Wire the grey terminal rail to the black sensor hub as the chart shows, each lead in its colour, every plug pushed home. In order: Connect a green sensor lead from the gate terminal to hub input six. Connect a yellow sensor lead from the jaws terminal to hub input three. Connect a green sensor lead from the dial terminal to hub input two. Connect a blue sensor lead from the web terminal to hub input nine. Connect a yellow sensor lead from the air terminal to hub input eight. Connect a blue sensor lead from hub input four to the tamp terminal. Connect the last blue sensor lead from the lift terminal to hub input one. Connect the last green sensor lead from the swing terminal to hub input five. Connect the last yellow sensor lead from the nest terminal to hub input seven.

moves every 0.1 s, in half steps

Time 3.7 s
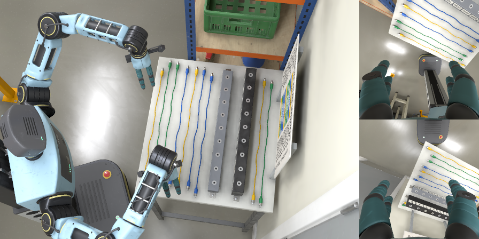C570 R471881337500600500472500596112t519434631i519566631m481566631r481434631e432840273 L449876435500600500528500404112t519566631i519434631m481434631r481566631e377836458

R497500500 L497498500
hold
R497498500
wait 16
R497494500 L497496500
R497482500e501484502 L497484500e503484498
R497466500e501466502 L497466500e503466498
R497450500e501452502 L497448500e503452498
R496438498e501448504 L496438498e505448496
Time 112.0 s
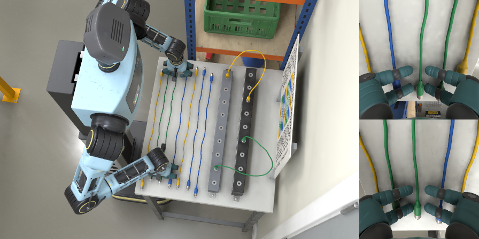C570 R460960357500600500599500484015t519484608i519516608m481516608r481484608e398882319 L477960469500600500401500515016t519516608i519484608m481484608r481516608e413878499

Rt500504501i500496501m500496501r500504501 Lt500496501i500504501m500504501r500496501
Rt500504501i500496501m500496501r500504501 Lt500496501i500504501m500504501r500496501
Rt500504501i500496501m500501501r500499501 Lt500496501i500504501m500499501r500501501
Rt500504501i500496501 L500508500t500496501i500504501
Rt500504501i500496501 Lt500496501i500504501
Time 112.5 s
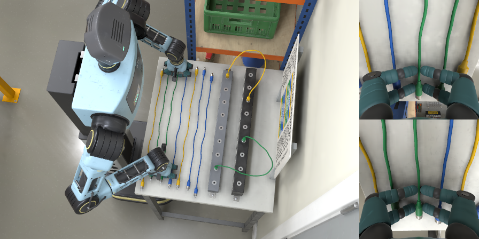C570 R461960357501600500599499484002t519491608i519509608m481513608r481487608e398882319 L477960469501600500401501515002t519509608i519490608m481486608r481513608e413878499

Rt500504501i500496501 Lt500496501i500504501
Rt500504501i500496501 Lt500496501i500504501
Rt500504501i500496501 Lt500496501i500504501
Rt500502498i500496497m500496498r500504498 Lt500498499i500504498m500504498r500496498
Rt500508493i500487489m500486490r500514490 Lt500493494i500513490m500514491r500486491
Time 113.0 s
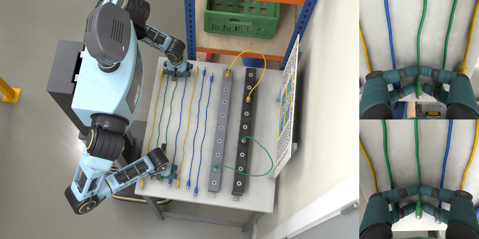C570 R461960357501600500599499484000t519494608i519508608m481513608r481487608e398882319 L477960469501600500401501515000t519506608i519492608m481486608r481513608e412878500

Rt500513488i500480480m500479482r500521482 Lt500488488i500519481m500521482r500479482
Rt500513487i500479479m500479481r500521481 Lt500486487i500520479m500521480r500480480
Rt500512489i500480481m500480482r500520482 Lt500487489i500519481m500520482r500481482
R498498501i500481481 L500496500t500488490i500518482
R498490501r500519483 L499488498
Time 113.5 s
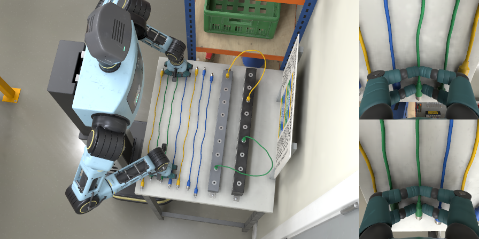C570 R461960357500600500599500484000t519496606i519506607m481511607r481489606e399882319 L477960469500600500401500515000t519504606i519495606m481489607r481511606e413879499

R500480503 L499478498
R500472503 L498474497
R500472503 L499474496
R502476503 L499478496
R501486502 L500486497
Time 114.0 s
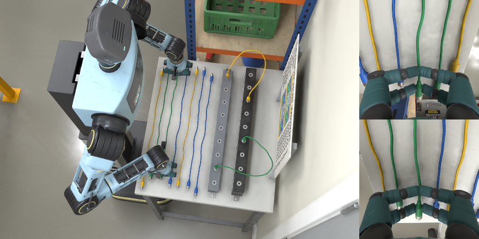C570 R461955358500600500599500484000t519496606i519506607m481511607r481489607e398881319 L477955468500600500401500515000t519504606i519495606m481489607r481511607e411877500

hold
hold
hold
hold
hold
Rr500520482
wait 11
R504492499504502499500 L502492496497498500500
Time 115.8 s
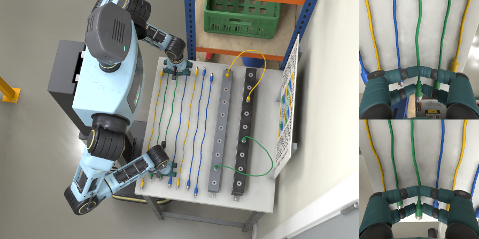C570 R461954358500600500599500484000t519495606i519506607m481511607r481489607e398881319 L477954468500600500401500514000t519504606i519495606m481489607r481511607e411877500

R509482499512504499500 L507482492492496499500
R515468497521508495500 L514470485484492499500
R521458495527510493500 L520462480480488500500
R529446496533512488500 L527452473474484499500
R536440496538514487500 L532448469470480497500
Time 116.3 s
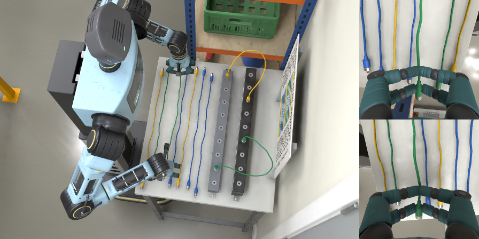C570 R466945357506598519597498477000t519495606i519506607m481511607r481489607e396877314 L481946464502599486400503506000t519504606i519495606m481489607r481511607e411877500

R540438498539516486500 L536444464468478494500
R544440500539516486500 L542446462468476494500
R550442503540518483500 L545448460467474492500
R554444506540518483500 L548450457467472492500
R556448509537520483500 L553454457466470490500
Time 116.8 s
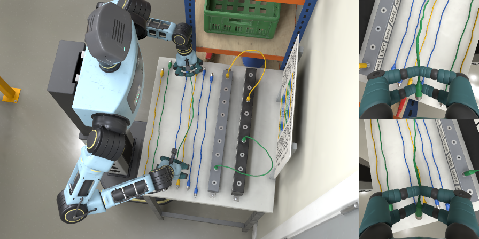C570 R477931359522586546593496463000t519495606i519506607m481511607r481489607e393872311 L491934454512592463402507484000t519504606i519495606m481489607r481511607e411880495

R557452510534518482500 L554458456467468489500
R558458515533518484500 L557462456469468488500
R560464518533518484500 L557466456472466488500
R561468522530518483500 L560470456471466487500
R562472527527518483500 L560474456472466486500
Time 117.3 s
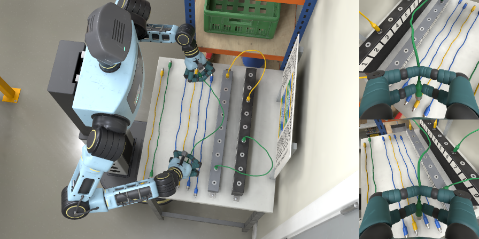C570 R491922363539569561586496449000t519495606i519506607m481511607r481489607e394876314 L505925443532579448410508457000t519504606i519495606m481489607r481511607e412885484

R562476534527516483500 L563474461473466483500
R562478541527514483500 L564476466471468481500
R561482550527512483500 L568476471472468478500
R558484559527510483500 L568474475471470477500
R557490568526506481500 L571474483472472476500
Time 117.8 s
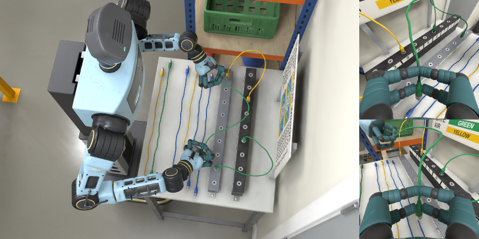C570 R506917373553549569580497440000t519495607i519506607m481511607r481489607e400885323 L521919435556560443425508435000t519504606i519495606m481489607r481511607e414889472

R555494579526502481500 L575476490471474474500
R553500590526498481500 L578478498472478471500
R550504600527494483500e552538564 L578480505472482468500
R545510603525490484500e554534567 L577482511473484470500
R540516602523490484500 L572486514474486472500
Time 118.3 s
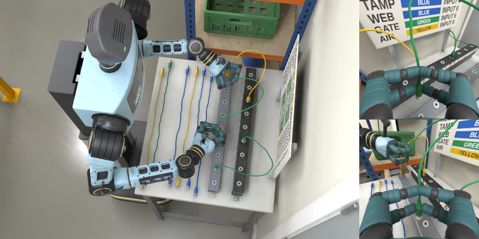C570 R518918394556526579582498443000t519495607i519506607m481511607r481489607e411893336 L540914435574533442437506423000t519504606i519495606m481489607r481511607e421892468

R536522597521490485500 L568492515477490472500
R532528591519490489500 L559500514480492475500
R527536582517490490500 L551510512482492479500
R522542571514492492500 L543520508483494483500
R515548558511496495500 L532528504486496488500
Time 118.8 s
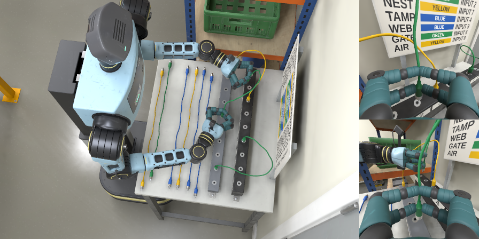C570 R525925413552509585585499448000t519495607i519505607m481511607r481489607e424897350 L553915438581510443442503419000t519504606i519495606m481489607r481511607e432895467

R510548545508496497500 L523532501490498493500
R504544529503498498500 L513532498492500496500
R500536517502500499500 L506530495494500499500
R498524507 L500520497
L499508498498500501500
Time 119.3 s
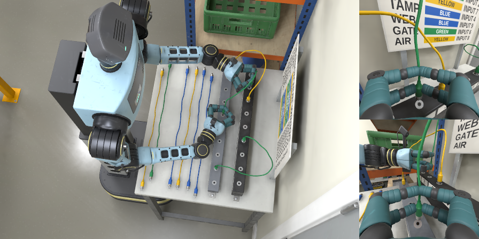C570 R527933419552505586586499448000t519495607i519505607m481511607r481489607e431896357 L556921437582505442442500418000t519504606i519495606m481489607r481511607e438896464

hold
hold
hold
hold
L496500498
L494500499
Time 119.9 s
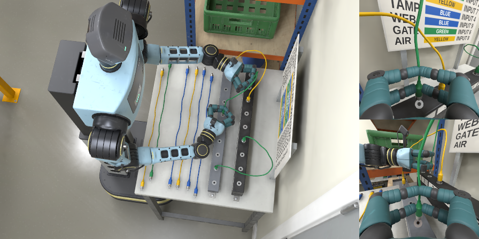C570 R527933419552506586586499448000t519495607i519505607m481511607r481489607e431896357 L556921437581505442442500418000t519504606i519495606m481489607r481511607e438896464

hold
hold
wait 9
R497500500
R494504499 L499504498
R494510499 L497510500
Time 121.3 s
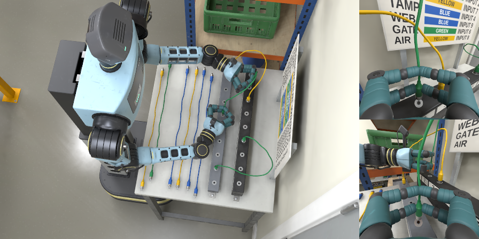C570 R526934419552506586586499448000t519495607i519505607m481511607r481489607e431896357 L555922437581505442442500418000t519504606i519495606m481489607r481511607e438896464

R496512501 L497512500
R497510500 L497510500
R497510500 L499510498
R497510500 L499510498
R497510500 L499510498
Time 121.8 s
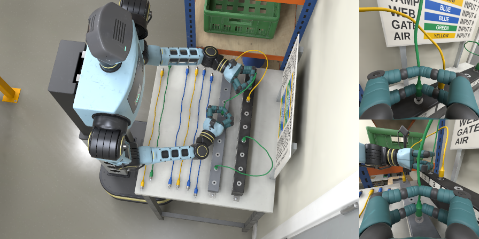C570 R526937419552505586586499448000t519495607i519505607m481511607r481489607e432896358 L556925437581505442442500418000t519504606i519495606m481489607r481511607e438896463

R499508498 L497510500
R499508498
hold
hold
hold
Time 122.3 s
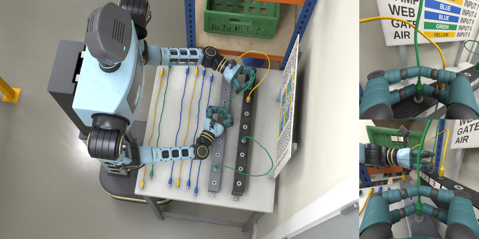C570 R526937419552505586586499448000t519495607i519505607m481511607r481489607e433896358 L555925437581505442442500418000t519504606i519495606m481489607r481511607e439896463

hold
R497508500 L497508500
R497512500 L497512500
R497514500 L497514500
R499516498 L500516500
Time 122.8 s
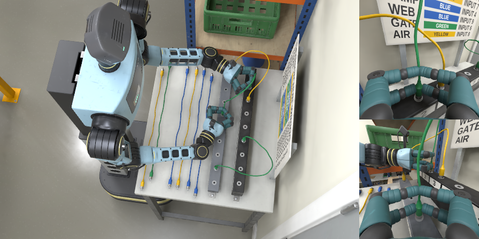C570 R526938419552505586586498448000t519495607i519505607m481511607r481489607e434896358 L555926437582505442442500418000t519504606i519495606m481489607r481511607e439896462

R499518498 L500518500
R500518500 L500518500
hold
hold
Lr500481482
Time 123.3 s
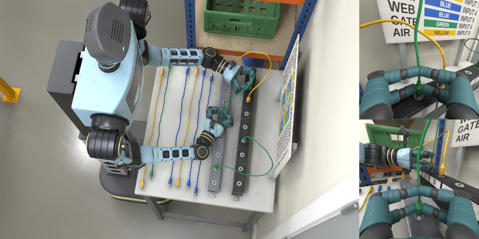C570 R526939419552505585586498448000t519495607i519505607m481511607r481489607e435896359 L555927437581505442442500418000t519504606i519495606m481489607r481511607e440896462

hold
hold
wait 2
R499508498 L499508498
R499504498i500482482 L499504498
Rt500507493i500488488m500485488r500515487 Lt500494494i500512489m500515488r500486488
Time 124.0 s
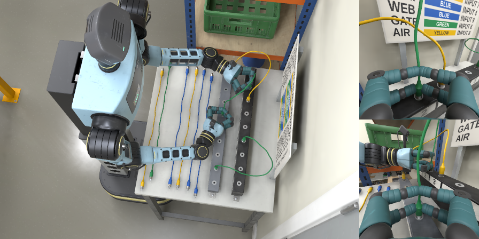C570 R526939419552506585586499448000t519495607i519505607m481511607r481489607e434896358 L555927437582505442442500418000t519504606i519495606m481489607r481511607e440896462

Rt500496499i500501498m500497497r500504497 Lt500504500i500499498m500504497r500497497
Rt500488502i500511502m500506502r500494501 Lt500512502i500489502m500495502r500506502
Rt500487503i500514503m500507502r500493502 Lt500513503i500486503m500493502r500507502
Rt500488503i500514503m500507502r500493502 Lt500512503i500487503m500493503r500508503
Rt500495501i500507501 Lt500505501i500493501r500505501
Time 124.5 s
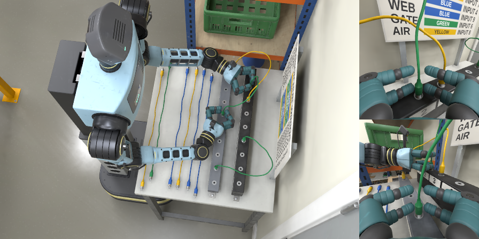C570 R526940419552506585586499448018t519482609i519517609m481517609r481483609e434896359 L556928437581506442442500418018t519518609i519483609m481483609r481517609e440896462

Rt500499500i500502500m500502500r500499500 Lt500501500i500498500m500499500r500501500
R493498498i500499500 L494496502t500499500i500501500
R488494487t500501500m500499500r500501500 L484492509r500499500
R483490473498500501500t500501500 L473486517503500500500t500499500
R476476460496500501500 L459472525507500502500
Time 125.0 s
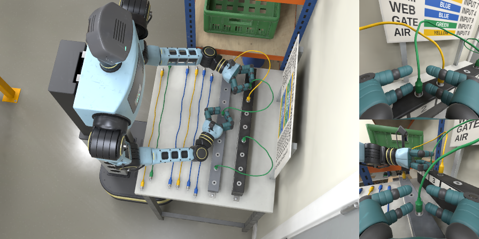C570 R525939416552506585586499448021t519481609i519519609m481518609r481482609e432896357 L553926439582506442442500418020t519518609i519482609m481482609r481518609e437896463

R469464454491500501500 L450456529511500502500
R458454449480502503500 L440450526520502507500
R450452445471502504500 L435456520530504510500
R444458447466502505500 L433472514537506513500e433474547
R442466448465502503500 L435488510539506516500e442474532
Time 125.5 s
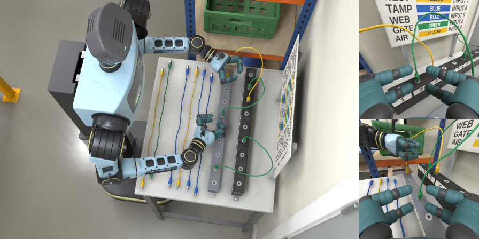C570 R515930405552523582585493448020t519482609i519518609m481518609r481482609e415895344 L540918444580522443440511420020t519518609i519482609m481482609r481518609e421892473

R441472449464502501500 L438502506542506517500
R442476448464504501500 L438510506542506517500
R442482448462504503500 L438514506542506517500
R444486447462504505500 L437518509540508518500
R446494443463502510500 L439522512538512522500
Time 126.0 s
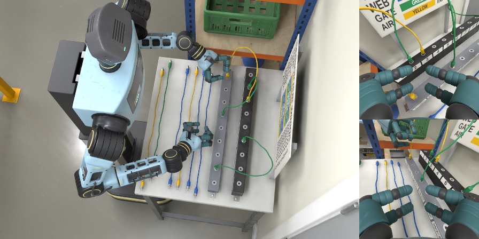C570 R502926393553547570584480450020t519482609i519518609m481518609r481482609e400889333 L526920446572550452434528430020t519518609i519482609m481482609r481518609e410886474

R449500440462500513500 L442526515536514526500
R452506438462496515500 L447528516534518527500
R456512440463496517500 L450528516532522526500
R461516439465494520500 L454528519530526528500
R465520441466492522500 L457528519527526527500
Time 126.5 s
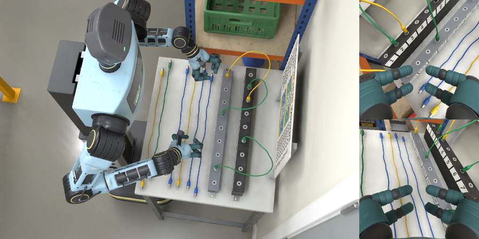C570 R491927379545571555588477458020t519482609i519518609m481518609r481482609e393883327 L513927450554574459420530449020t519518609i519482609m481482609r481518609e407884479

R469522444468492521500 L461528518526528528500
R471524447470490520500e509496479 L464528519524530527500
R472526448471490521500 L467528519524530527500
R472526448471488521500 L467528519524530527500
R474528450471488521500 L467528519526532526500
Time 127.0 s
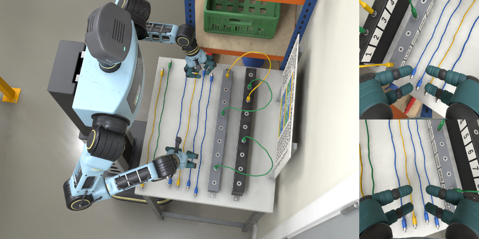C570 R483933366529588539594483470020t519482609i519518609m481518609r481482609e395881321 L504933455529590467406520473020t519518609i519482609m481482609r481518609e413885488

R472530451470488520500 L465530520526532523500
R470536455470488520500 L464532521527532520500
R467538458470488520500 L461536521529530519500
R465542461470488520500 L456540522530530518500
R464544464469490518500 L456544522529528516500
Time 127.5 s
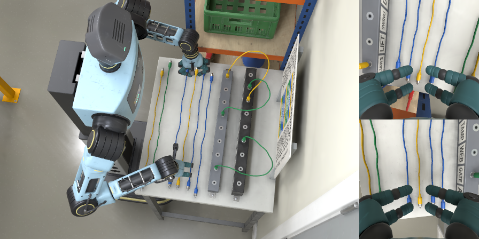C570 R476941356512597519598492482020t519482609i519518609m481518609r481482609e399881317 L495942460508598484400508501020t519518609i519482609m481482609r481518609e419884496

R464546474470492517500 L458544521525524511500
R465546483476494515500 L461544518521518509500
R471540491481496511500 L467538512516512505500
R478532496487498509500 L473530510511506505500
R484520499492498506500 L484518505
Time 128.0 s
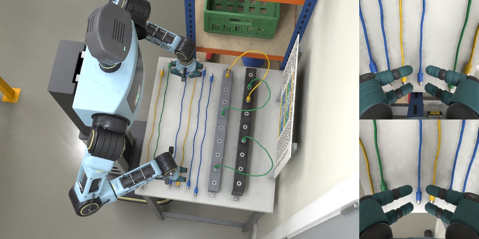C570 R469951351501600502599500487020t519482609i519518609m481518609r481482609e401882318 L487951464500600499401500515020t519518609i519482609m481482609r481518609e419883498

L492508503
hold
L500500500
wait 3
R501500502
hold
L501500502
hold
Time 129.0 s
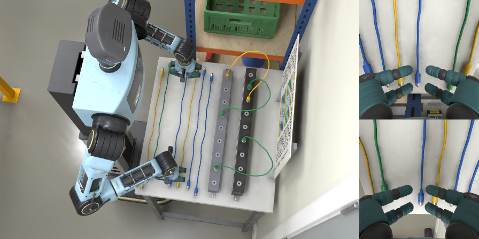C570 R468952352499600500599501488020t519482609i519518609m481518609r481482609e401883318 L486952464500600500401500515020t519518609i519482609m481482609r481518609e419883498

hold
hold
R501514502500504500500 L499510498
R502530503499506498500 L496522498502500499500
R502538503 L497532500
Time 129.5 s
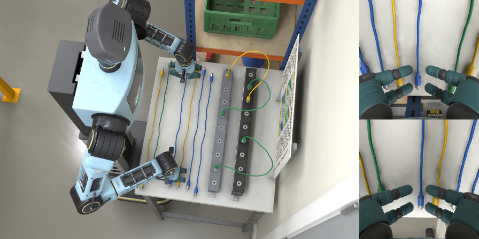C570 R468955352500600500599500486020t519482609i519518609m481518609r481482609e401884319 L486955464500600500401500515020t519518609i519482609m481482609r481518609e419883498

R500536503 L497534500
R494526502 L497530500
R487518502 L494522499
R482510503 L493516500
R481510501m500501501 L491512501
